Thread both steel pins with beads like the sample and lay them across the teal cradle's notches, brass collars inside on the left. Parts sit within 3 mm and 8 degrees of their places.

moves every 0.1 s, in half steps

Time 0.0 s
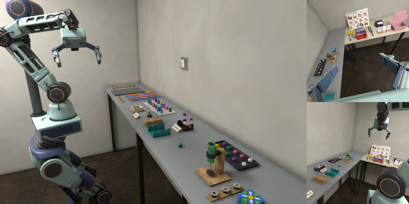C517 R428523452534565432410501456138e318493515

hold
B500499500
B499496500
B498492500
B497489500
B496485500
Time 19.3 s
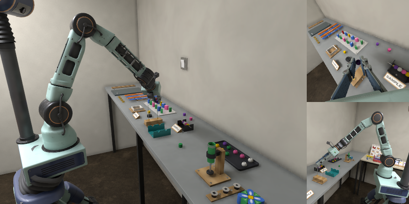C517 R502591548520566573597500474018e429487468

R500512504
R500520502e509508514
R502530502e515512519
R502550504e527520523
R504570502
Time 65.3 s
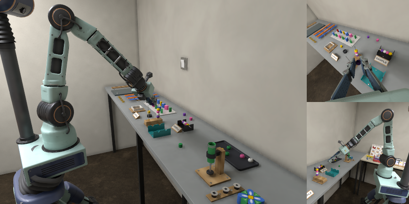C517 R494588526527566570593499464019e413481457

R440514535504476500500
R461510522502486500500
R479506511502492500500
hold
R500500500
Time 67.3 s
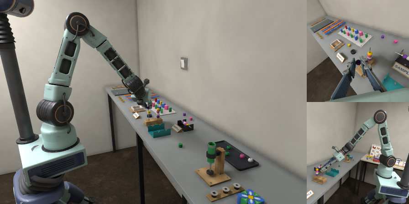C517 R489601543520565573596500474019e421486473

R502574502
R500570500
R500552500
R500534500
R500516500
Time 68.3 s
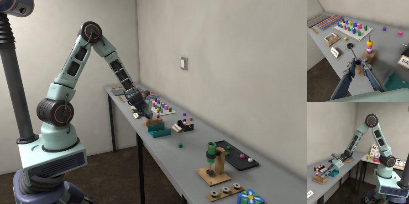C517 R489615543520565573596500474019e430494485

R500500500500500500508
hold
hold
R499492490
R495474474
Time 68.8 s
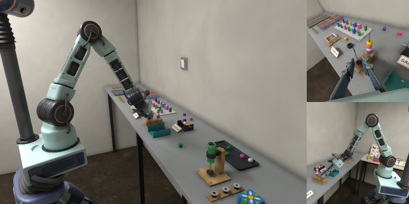C517 R489614542520565573596500474027e429494484

R502452458500502500500
R519434451500506500500
R535424448498510500500
R545422452498510500500
R553426453500512502500
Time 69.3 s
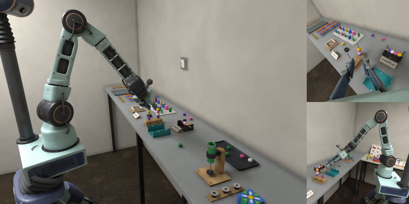C517 R496595529526565571594500467027e421484467

R561434445500512502500
R565446439498514500500
R569460436498518500500
R576472432498520502500
R578484430498520502500e517506511
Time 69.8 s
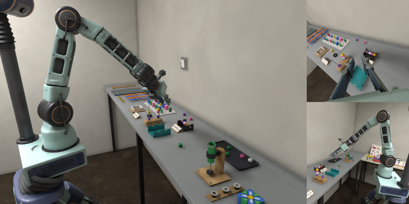C517 R515583511535567566588501452027e420482460

R578492430496520502500
R578496432496520500500
R578498428498522500500
R578500428498522500500
R578500430498520502500
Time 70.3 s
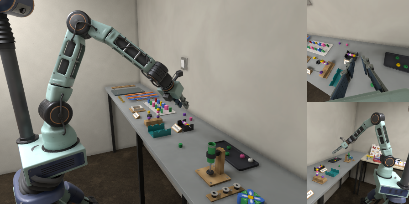C517 R536582491546569556577500436027e429486464

R578500430498520502500
R578500428496520502500
R578500428496520502500e551530515
R578502430496520502500
R576502430496520502500
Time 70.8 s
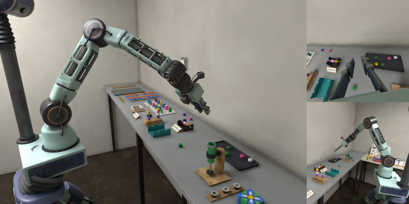C517 R558582471553572545564500423027e444494467

R578502426496522502500
R576506428498522504500
R578514430498522504500
R576524432496520504500
R572534434496518504500e563560491
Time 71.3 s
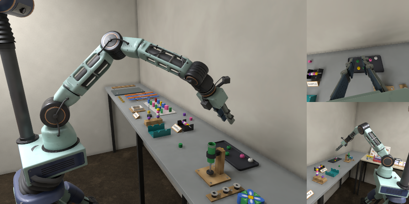C517 R578586451557576532548501412027e460507465

R569544436496516506500
R565556441496516506500
R561566445496518506500
R552574457496514506500
R543580472496510504500
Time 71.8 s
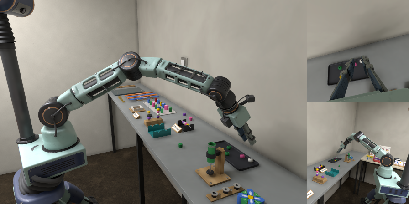C517 R595603436555581522536501407027e477527458

R531572488498506500500
R518554499
R508532504
R502514502
hold
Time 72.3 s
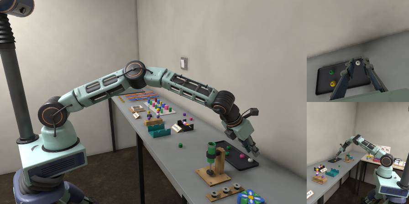C517 R598614435555581520534500406027e481536456

hold
hold
hold
R504520504
R505538510e508524508
R505542510
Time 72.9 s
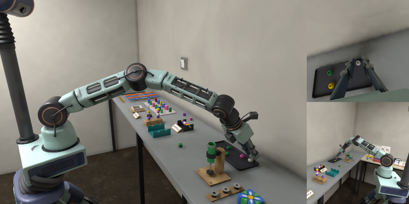C517 R599619437555581520534500406027e482538457

R504534508
R504522504
R502514502
R500504500
hold
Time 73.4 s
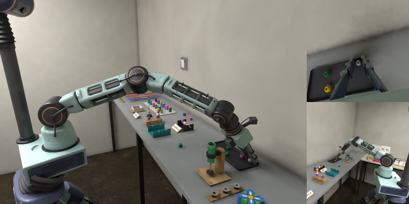C517 R599623437555581520534500406027e483541457

hold
R500500500500500500488
hold
hold
hold
R500496500
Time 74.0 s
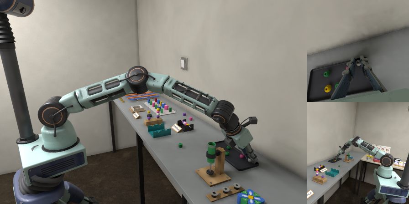C517 R599623438555581520534500406019e483541457

R498476502500500500495
R496454504
R492450508
R489460509
R494478506
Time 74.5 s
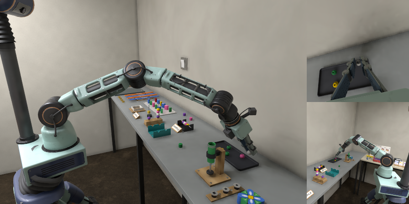C517 R598614439556581520534500406019e481535459

R498492502
hold
hold
R489478509500498498500
R475454521502494496500
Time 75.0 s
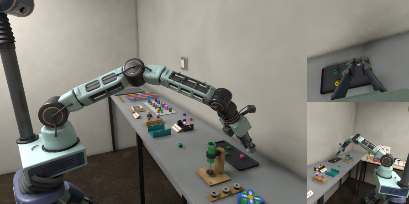C517 R597611440556580521535500406019e479532460

R460430534504490494500e461438526
R452424540504488492500
R443422547504488492500
R435426551504486492500
R431438557504482494500
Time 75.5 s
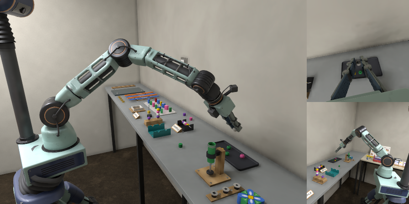C517 R583591451560575529544500410019e465512466

R427448562504480496500
R420460566502478496500e435444509
R418474568502476498500e438452507
R416488570504476498500e442458501
R414496570504476498500
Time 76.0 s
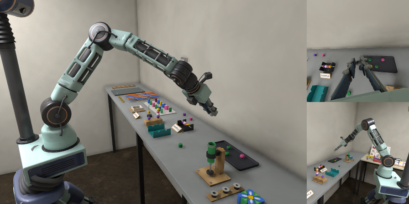C517 R561582470556571543561500421019e447496468

R414500570502478498500
R414500572502476498500
R412500572500476500500
R414500568498478502500
R416500570498480504500
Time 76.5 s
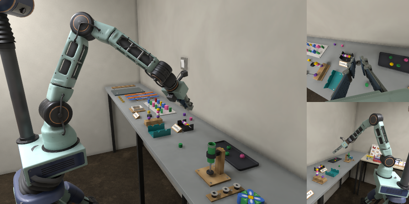C517 R537582490547570554576499435019e430487465

R416502568498480504500
R414504570496480504500
R414504568496480504500
R414508570496480504500
R414512568496480504500
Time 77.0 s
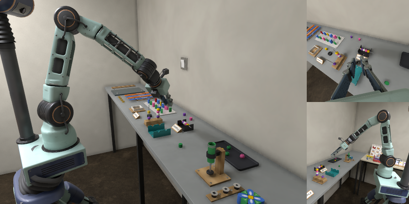C517 R514583509535573559587499450019e418482460

R414516568492478506500
R416518568490476505500
R418520566490478505500
R423518560490480503500
R439514547492484504500
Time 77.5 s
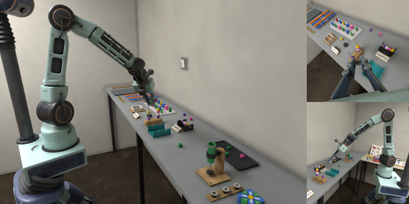C517 R492587527520579558595499469019e412481459

R460510532496490504500
R481506515498494502500
hold
hold
hold
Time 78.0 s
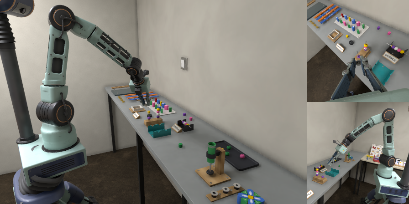C517 R486589532515581557597500474019e411481460

R507500520e503504522
R512502541
R513504553
R513502549
R510502535
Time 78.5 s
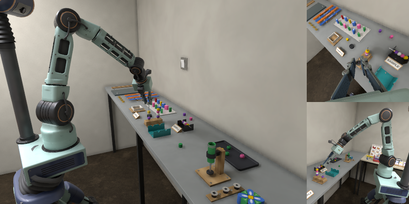C517 R489589541515581556597500474019e414483469

R507504522
R503506510
R502510504
R500514502
R500520502
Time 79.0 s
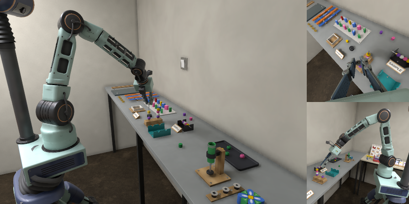C517 R490592545515581557597500474019e416484472

R498538502
R496556502
R496564502
R496562500
R498548500
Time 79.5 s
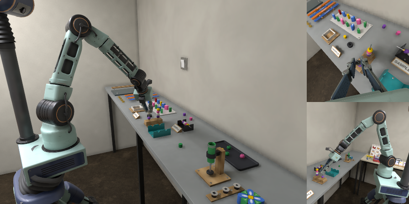C517 R490606545516581556597500474019e421488478

R498530502
R498514500
R500504500
hold
hold
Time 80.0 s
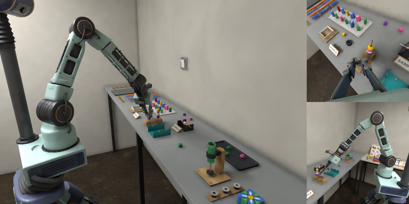C517 R489610545516581556597500474019e423490480

hold
R500500500502500500510
R500500500502500500508
R500500500500500500500
hold
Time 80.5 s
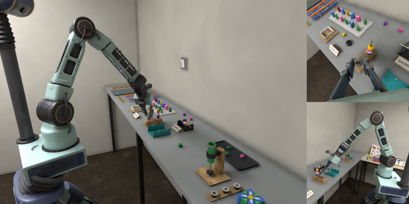C517 R489611545516581557597500474027e424490480

R498492492
R495474474
R502454456500504500500
R521438443502512500500
R541432440504518498500
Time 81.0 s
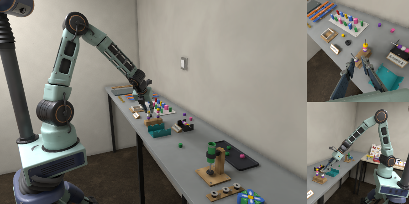C517 R491601536518580557595500470027e419485471

R553430441506520498500
R561434439506522498500
R567444435506522498500
R572458432506524496500
R576470426506530494500
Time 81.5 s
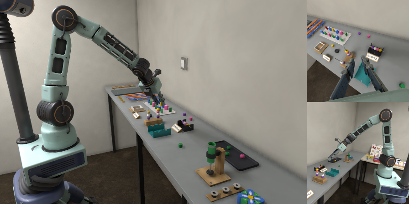C517 R508585518532576556587500450027e415481460

R578480426506534494500
R580488424506534494500
R580496424504532494500e521508515
R580500424504532494500
R578500426504530494500
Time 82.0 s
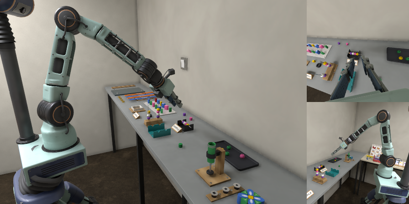C517 R529582497552571547568500426027e420483461

R580498422504530494500
R580500422504530494500
R580500422502532494500
R578502424502532494500
R576504424502532494500
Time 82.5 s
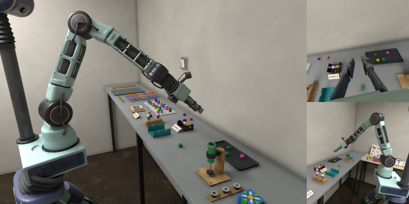C517 R551582475567567532544500410027e431487465

R576512424502532494500e549530525
R576522426502532494500
R574534432500530496500
R570548434500526498500
R565562439500524498500
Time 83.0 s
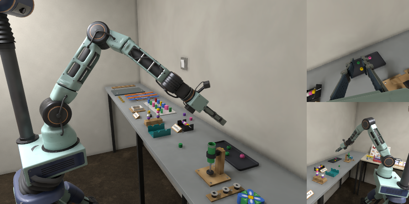C517 R571590455575564513517500401027e448498471

R559570445500524498500
R554576457498520500500e565568523
R552582471498514500500
R545576484500510498500
R530560496
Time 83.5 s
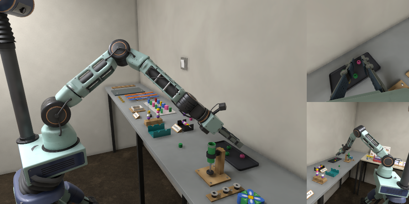C517 R585610443577564501501500400027e465516474

R516536503
R506514504
hold
hold
hold
hold
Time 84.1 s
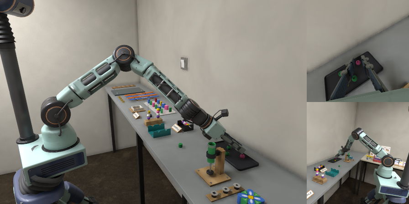C517 R587615443577564500500500400027e468520475

R510518505
R518536507
R520540507
R514532507
R508520504
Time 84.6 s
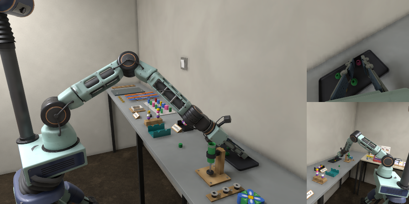C517 R591623445577564500500500400027e472527476

R504514502
hold
hold
hold
R500500500500500500488
hold
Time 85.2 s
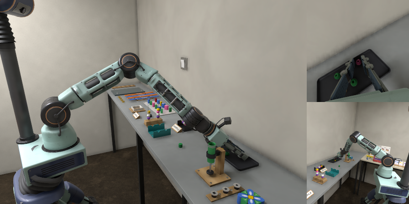C517 R592624445577564500500500400026e473529476

hold
hold
hold
R500500500500500500494
R498486502
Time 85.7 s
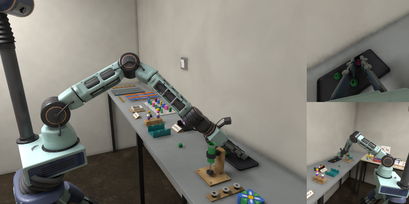C517 R592624445577564500500500400019e473529476

R496462504e486474495
R494450506e480464493
R492454508500500502500e480462493
R492468508e484472495
hold
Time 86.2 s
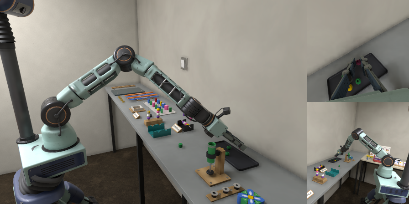C517 R590614447577564500500500400019e468520475

R500498500
hold
hold
R490480507500496500500
R477458517500492500500
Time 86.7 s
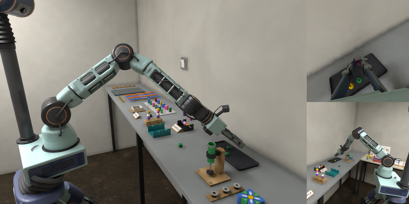C517 R588610448577564502502500400019e467519475

R465436526500488500500
R456428534500484502500
R448424541500482502500
R442426545500482502500
R437436549500478504500
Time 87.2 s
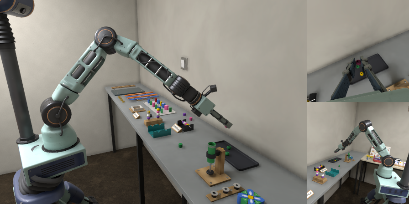C517 R575591459575565513518500402019e452502472

R431444553500474504500
R427458558498472504500
R423470560498472504500
R419484564498470506500e447468487
R416494566500468506500
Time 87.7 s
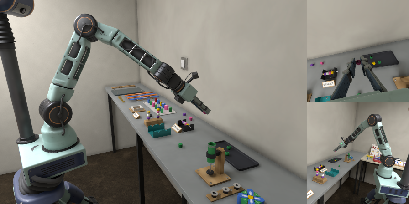C517 R554582475567567531543499410019e435489467

R418502566500468504500
R417502564498468504500
R417500564498468504500
R416502566500470502500
R418502566502472502500
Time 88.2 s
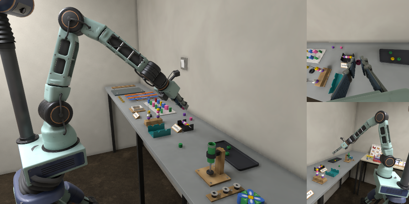C517 R532582493554569548567499425019e423483460

R418500566502470502500
R419504564500472500500
R419508562500474500500
R419510564502474500500
R423512562504474500500
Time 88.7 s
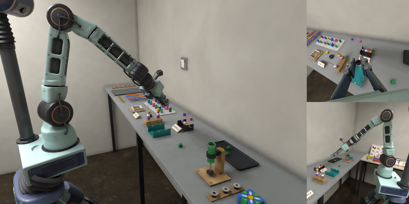C517 R510584511541568561583500445019e414481455

R421518562504470498500
R421518560504468498500
R421518560506468498500
R429518554506472498500
R448514541504478500500
